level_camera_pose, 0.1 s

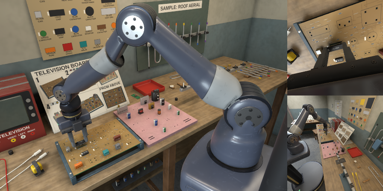R -272 516 607, 0 100 1, 82 -1 57, 39. Base. Camera 564, -2 47 88, 100 4 0
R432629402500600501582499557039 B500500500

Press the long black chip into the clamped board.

R432629402500600501583500556029
